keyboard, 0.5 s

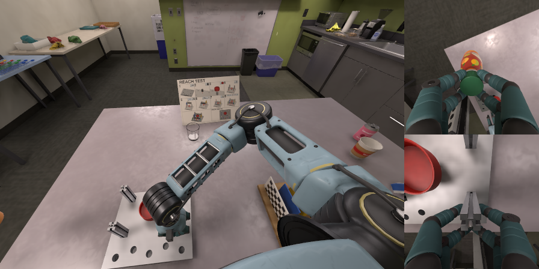R -86 557 123, 0 100 0, 100 0 10, 17, tips 19 -18 131, 19 16 131, -19 6 127, -19 -6 127. L -611 275 109, 0 100 0, 28 0 96, 16, tips 19 16 130, 19 -16 130, -19 -13 130, -19 12 130. Base. Camera 1421, 0 71 71, 100 0 0

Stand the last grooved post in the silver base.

R> a1 f11 w1 x15 L> x15
